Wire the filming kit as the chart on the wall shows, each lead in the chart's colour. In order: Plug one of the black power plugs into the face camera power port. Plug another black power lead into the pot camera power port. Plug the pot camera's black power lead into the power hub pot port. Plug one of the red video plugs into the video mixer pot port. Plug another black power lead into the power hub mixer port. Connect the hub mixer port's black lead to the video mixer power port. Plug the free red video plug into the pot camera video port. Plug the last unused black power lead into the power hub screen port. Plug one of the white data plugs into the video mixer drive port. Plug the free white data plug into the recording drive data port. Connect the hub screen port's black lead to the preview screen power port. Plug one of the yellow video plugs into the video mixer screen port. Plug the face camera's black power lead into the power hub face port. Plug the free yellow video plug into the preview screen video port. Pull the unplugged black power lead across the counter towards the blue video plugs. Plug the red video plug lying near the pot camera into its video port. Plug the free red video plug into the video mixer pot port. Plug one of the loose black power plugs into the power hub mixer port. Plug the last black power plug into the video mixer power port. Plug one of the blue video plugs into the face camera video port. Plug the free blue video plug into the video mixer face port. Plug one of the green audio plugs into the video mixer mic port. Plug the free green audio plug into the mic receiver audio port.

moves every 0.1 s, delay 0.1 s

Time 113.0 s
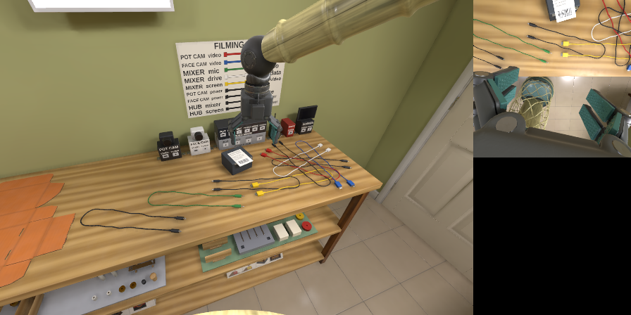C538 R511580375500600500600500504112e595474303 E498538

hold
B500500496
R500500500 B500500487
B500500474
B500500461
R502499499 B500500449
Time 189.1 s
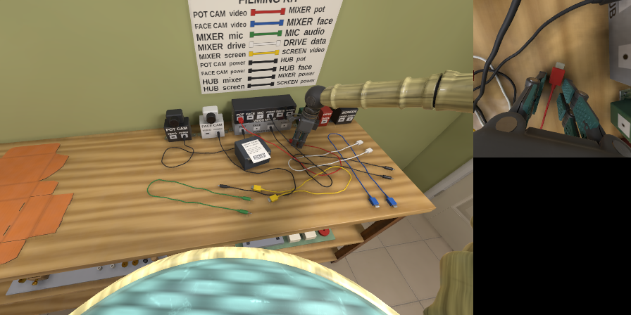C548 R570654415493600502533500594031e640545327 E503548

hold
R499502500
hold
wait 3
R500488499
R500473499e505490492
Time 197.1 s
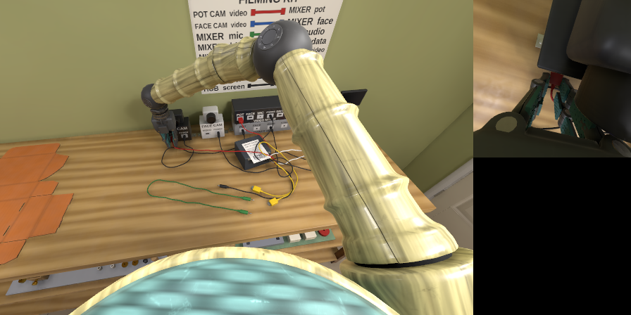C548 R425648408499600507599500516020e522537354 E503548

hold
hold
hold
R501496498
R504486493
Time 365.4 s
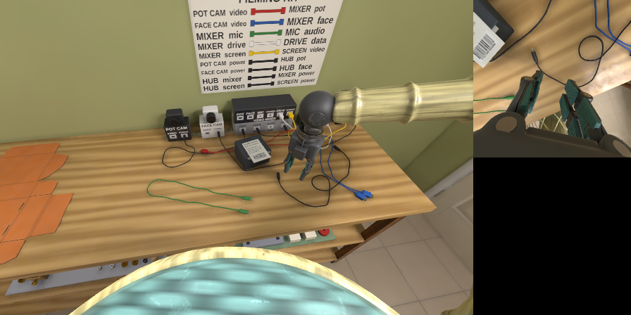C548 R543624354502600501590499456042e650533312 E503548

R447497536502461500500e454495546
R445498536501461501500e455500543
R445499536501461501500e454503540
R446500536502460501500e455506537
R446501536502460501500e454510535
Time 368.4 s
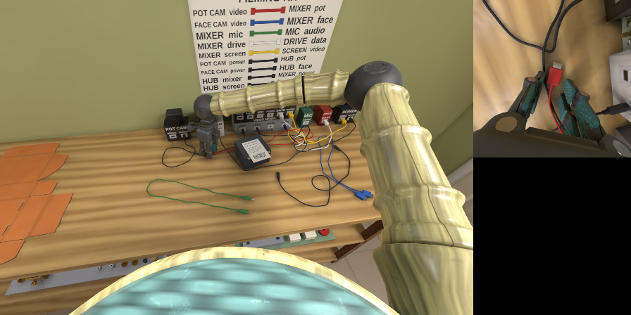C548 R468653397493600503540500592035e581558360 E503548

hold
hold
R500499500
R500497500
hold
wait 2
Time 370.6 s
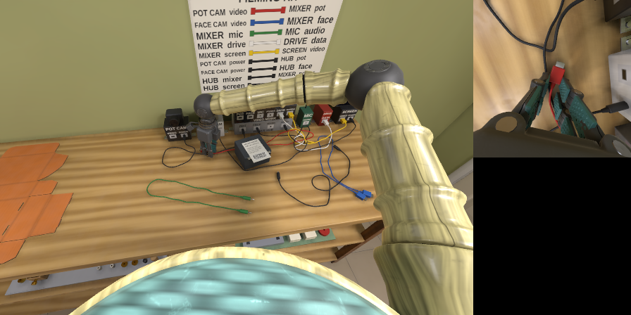C548 R468650397493600503540500592020e581555359 E503548

R502486498
R501493499
R500497500
hold
hold
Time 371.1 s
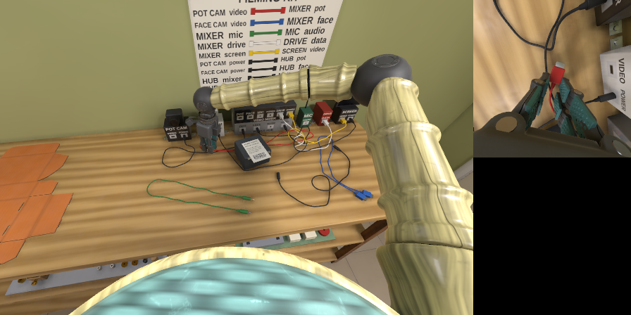C548 R469645397493600503540500592020e583554359 E503548

R488494499500509500500
R474488498500519500500
R460486497500528500500e464488504
R452487496500535500500e456490504
R447493496501539500500e447491503
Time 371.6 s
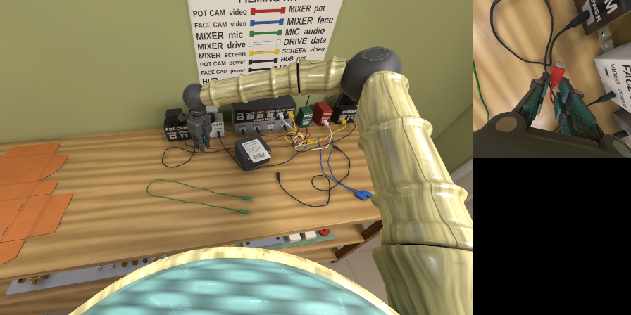C548 R456641396494600505567500574020e568549361 E503548

R448501497501539500500e443496502
R453509497501535501500e449503501
R461514500501529501500e456507500
R475515505501518501500
R487512509501508501500
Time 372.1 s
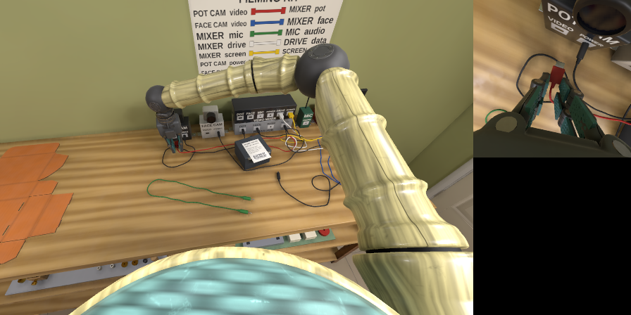C548 R431644395499600507598500520020e542551361 E503548

R496506508500503501500
hold
hold
hold
hold
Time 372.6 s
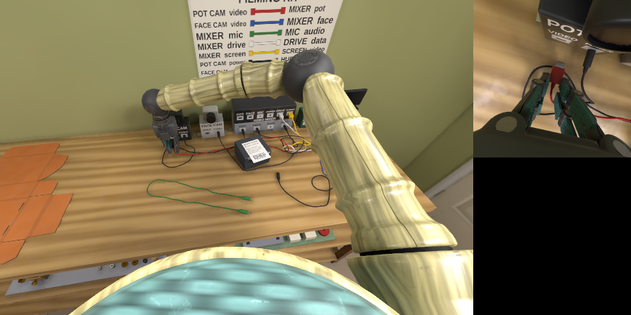C548 R429647397498600508599500516020e541552361 E503548

hold
hold
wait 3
R500500501
R497500505
R493500510
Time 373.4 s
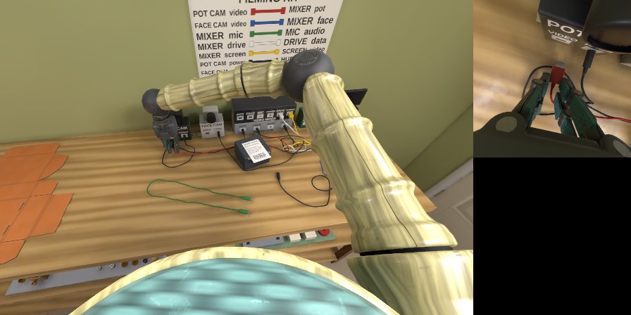C548 R429647399498600508599500516020e540552361 E503548

R492500512
R494500511
R497499509
R498499507e498504500
R499500506e498506501
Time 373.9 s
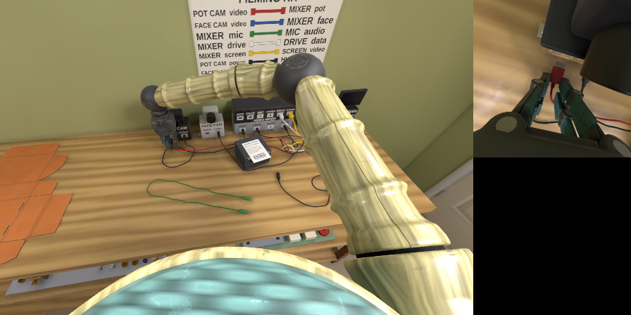C548 R426646404498600507599500516020e536554361 E503548

R499500505
R499499504
R499499503
R499500505501501500500
R499500507
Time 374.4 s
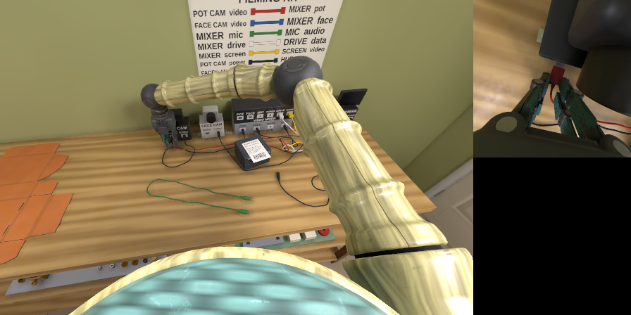C548 R426646406499600507599500515020e535556361 E503548

R499500509
R499500511
R499500513
R499501515
R499501515
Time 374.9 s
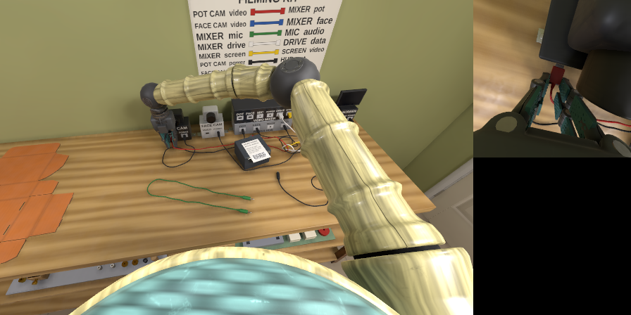C548 R425646407500600505599500514021e533556362 E503548

hold
hold
R500502507
R501502502
R501501501
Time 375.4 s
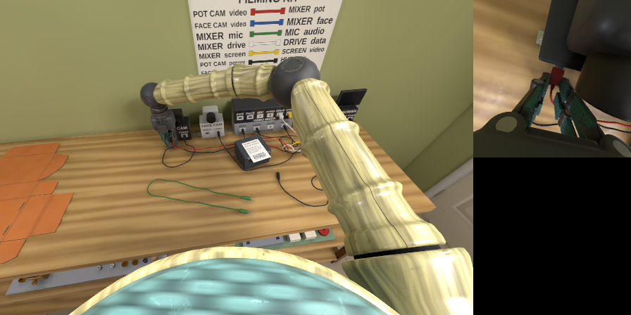C548 R426646406499600507599500515020e534555361 E503548

R500500502
R498500502
R498501502e499505501
R499502501
R501503501
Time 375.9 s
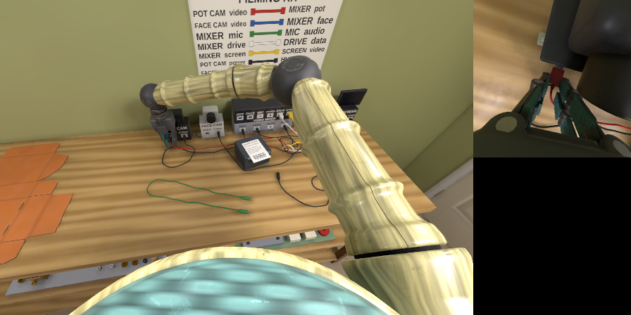C548 R425646406499600508599500515020e534555361 E503548

hold
R502503501
R504503501
R504502501
R503500501
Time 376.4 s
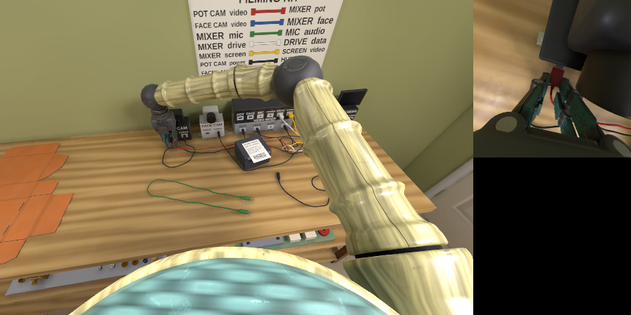C548 R426647406498600509599501516020e536555361 E503548

R503499501
R502498501
R501498501
R499498501
R499499501
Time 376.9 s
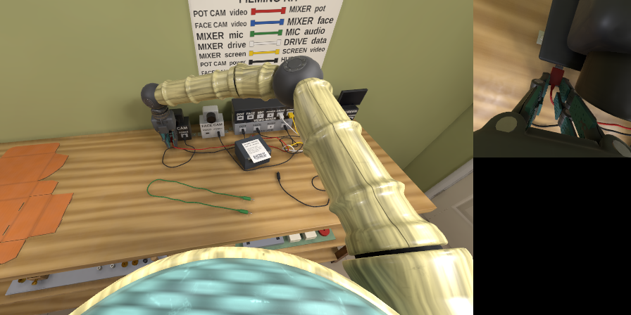C548 R426646406499600507599500515020e535555361 E503548

R499500501501500500500
R499501501
R499501501
R500501502
R500501503
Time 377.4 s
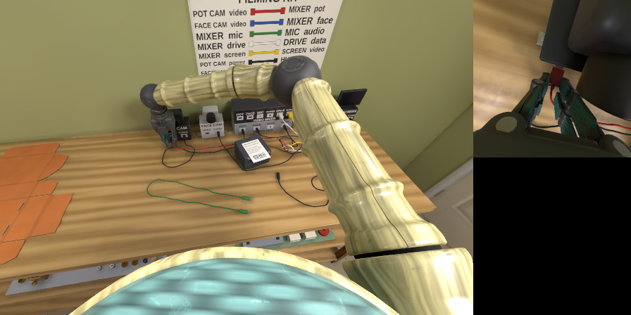C548 R425646406499600508599500515020e534555361 E503548

R500501505
R500501507
R501501508
hold
hold
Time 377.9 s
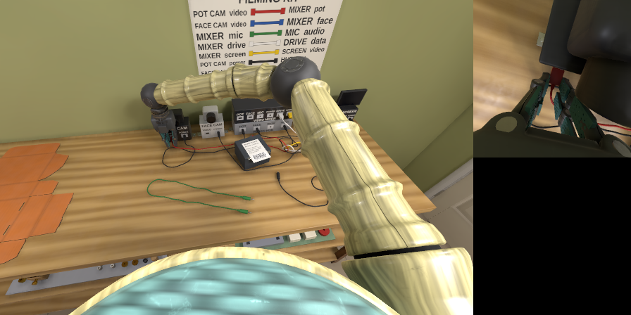C548 R425646407499600507599500516020e534556361 E503548

R500501508
R500501509
R500501509
hold
hold
R500501504
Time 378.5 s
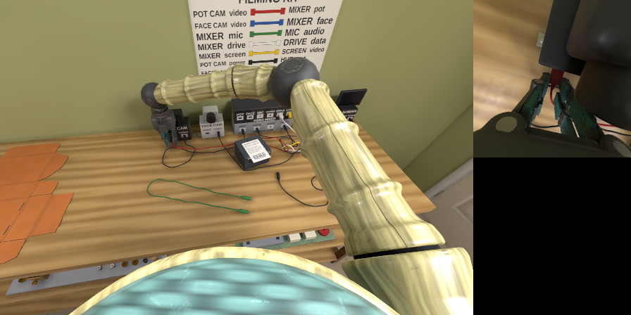C548 R425646408499600506599500515020e533556361 E503548

R500501500504500500500e504497500
R501502499506500500500
R501503498507500501500
R501503499506500501500
R500502500504500501500
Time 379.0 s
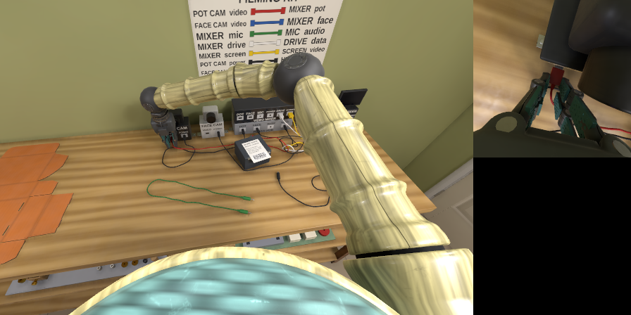C548 R425647407497599517599500516020e536553361 E503548

R500501501
R500500503
R499500504
R499501506
R499501507501500500500
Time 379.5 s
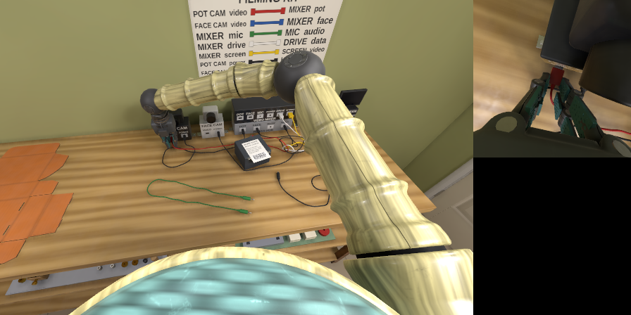C548 R425648407497598517599500516020e535553361 E503548

R499501508
R499501508
hold
hold
hold
R500500502
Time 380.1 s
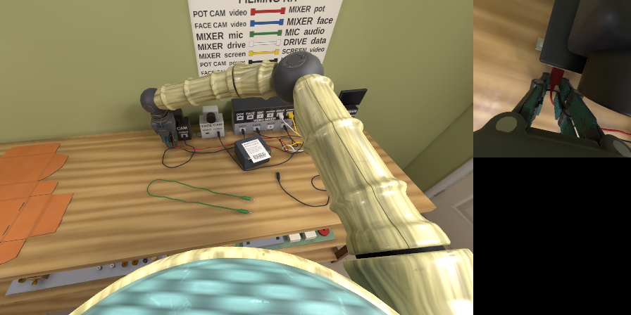C548 R425648408497598517599500516020e535553361 E503548

R500500500
R500500499
R500500498
hold
hold
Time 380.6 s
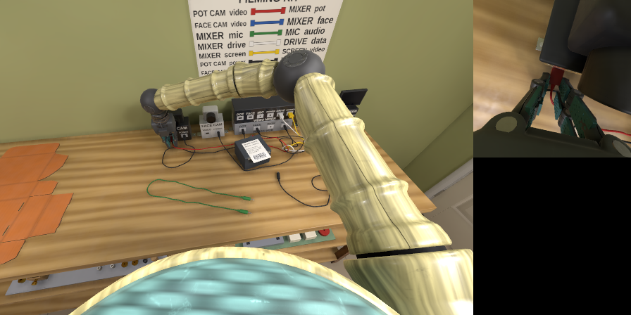C548 R425648407497598518599500516020e535552360 E503548

R500500500500500500500
hold
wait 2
R500500500500500500522
hold
hold
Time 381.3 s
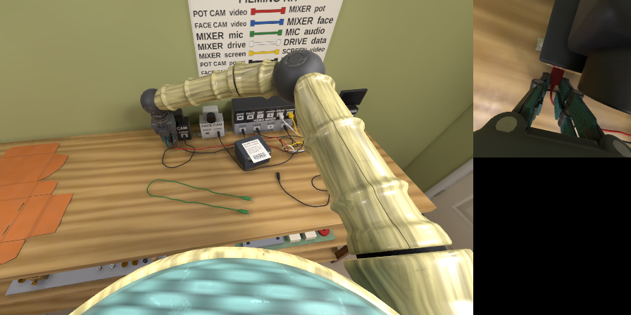C548 R425648408497598518599500516025e535552360 E503548

hold
R501495497
R504483491
R512471486499497500500e520479498
R527462485498493499500e535478499
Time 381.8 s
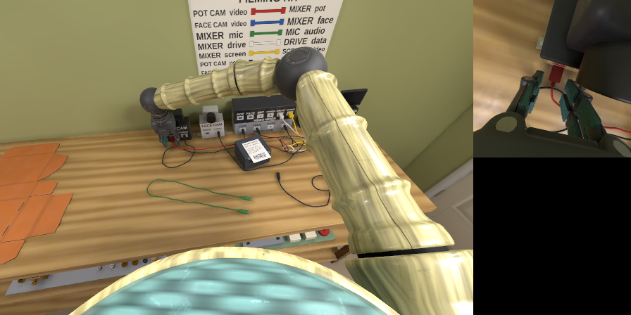C548 R427643405497598518599500517042e540547360 E503548

R540459488497489499500
R546457490497487499500
R550460491497486499500e555479493
R553465495496484499500e558489493
R558473502495483498500e557495492
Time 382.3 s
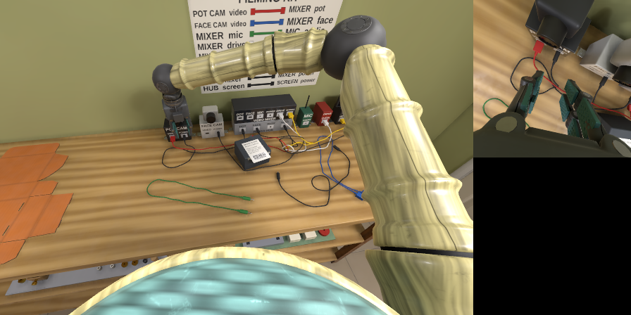C548 R449621399494599514592500538042e568535357 E503548

R561481510496482498500e554499491
R561490514496481497500e551505491
R562496517496480497500e547510491
R562501518496481497500e544511490
R564504517497481497500e542511489
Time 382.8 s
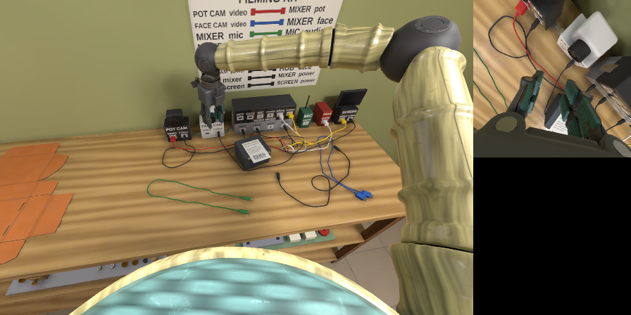C548 R482614406494600506573500568042e596537352 E503548

R561505514497481497500e539510488
R557506510498483496500e535511488
R549506507499485496500
R538506504499488497500
R526504503499492498500
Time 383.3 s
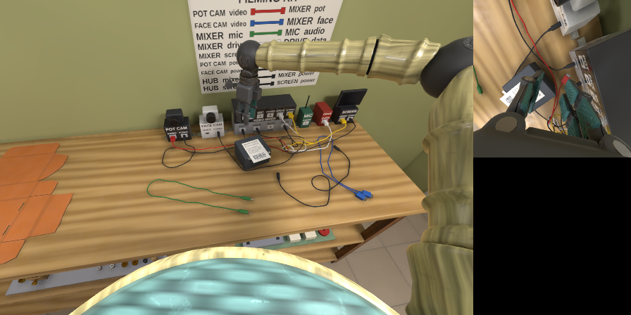C548 R512617412499600501548500588042e613542345 E503548

R512502501
hold
hold
hold
R511503499500498500478e509507497
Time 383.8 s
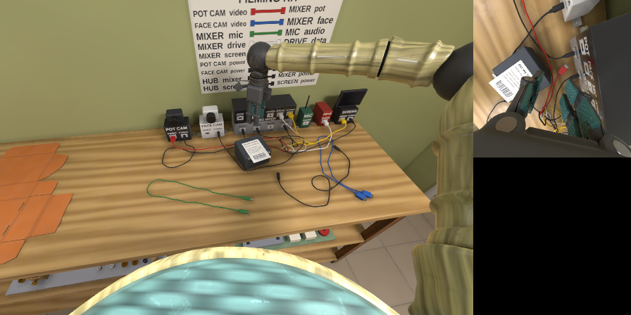C548 R517618412500600500544500590042e615542344 E503548

R522508498500496500500
R530511497500495500500
R533513496500494500500e524508487
R531516496500495500500e525513487
R527521496499496500500
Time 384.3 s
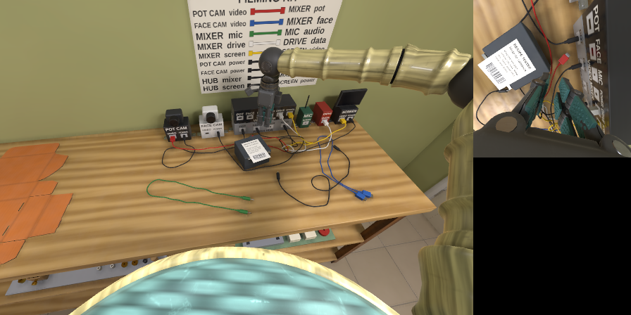C548 R531623411500600500536500593020e627547338 E503548

R518526498499497500500
R509529499500498500500
R503525499e501512502
R501518499e500509502
R500508500e500505501
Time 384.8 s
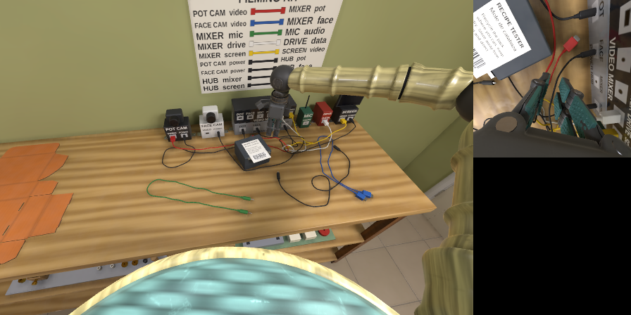C548 R538637410500600500532500595020e630552337 E503548

hold
hold
hold
R500500498500503500480
R500499496500505500500
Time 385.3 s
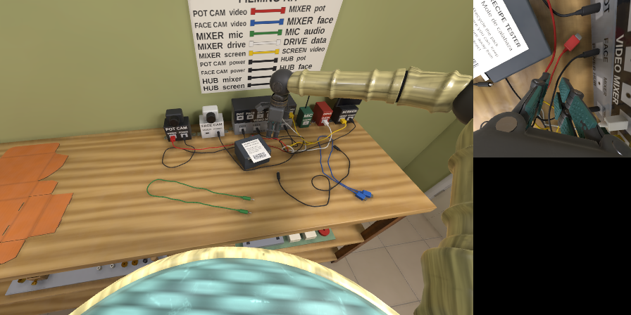C548 R538638410500600500534500594020e630553337 E503548

R500499495
R501500495
R504502495
R508503495
R508507497
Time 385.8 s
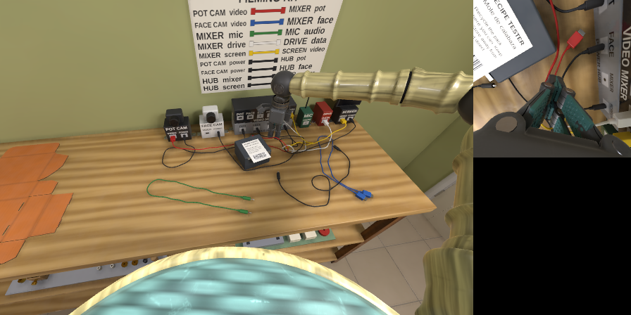C548 R540638407500600500536500593000e633552335 E503548

R505512498e505508498
R502516499e500510502
R501516500e498508503
R500510500e500505501
hold
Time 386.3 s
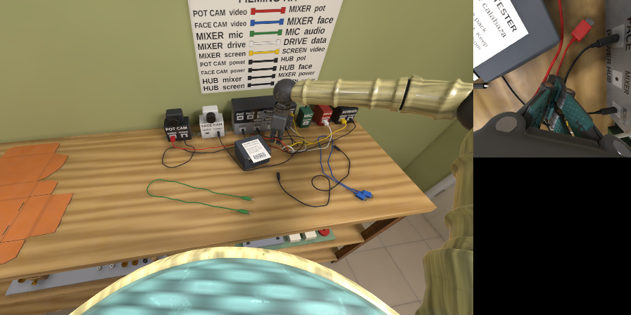C548 R542646407500600500536500593000e634556335 E503548

hold
hold
R500502502500500499517
R501504503
R501506503
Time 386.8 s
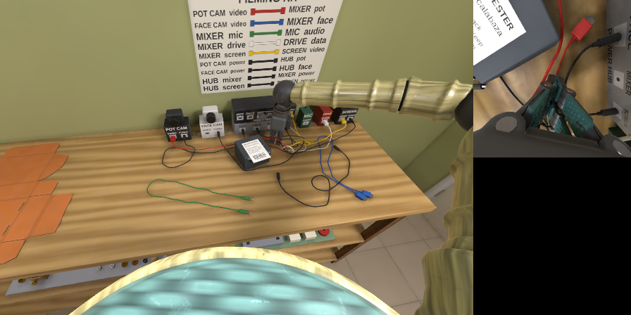C548 R542647408500600500536500593017e633557336 E503548

R501508502
R500511501
R499513501
R499512500e500507501
R500509500e500508501
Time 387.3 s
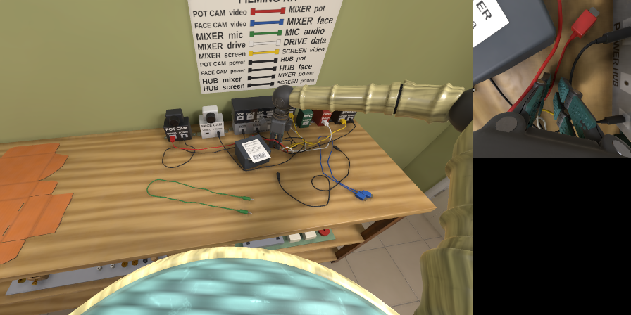C548 R542652408500600500536500593017e632559337 E503548

R500505500
hold
hold
hold
R500500499500500500483
hold
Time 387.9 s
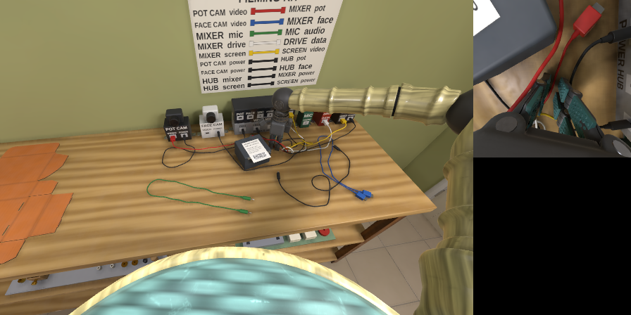C548 R542654408500600500536500593011e632560337 E503548

hold
R499499500
hold
hold
hold
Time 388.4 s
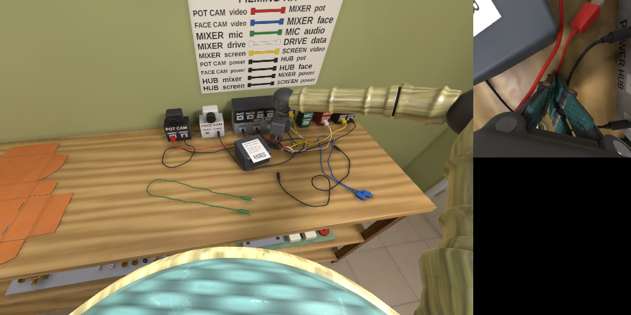C548 R542653408500600500536500593003e632560337 E503548

hold
hold
R501488500501501502500
R501477499502500505500
R501470498502500506500e515493487
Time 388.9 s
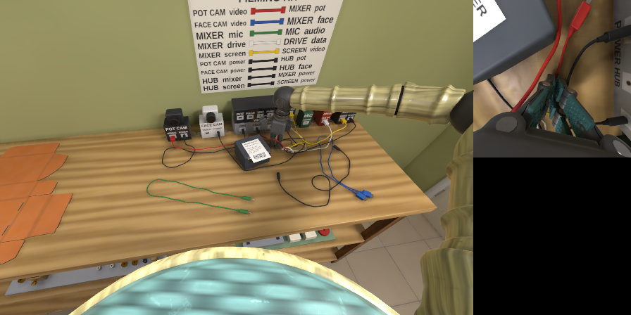C548 R542649408497600501537500593003e635558335 E503548

R501470498502500505500e515494487
R499469499502498505500e511491489
R497469499501497505500e508490491
R495469498501497504500e506492493
R493470498501496503500e504492495
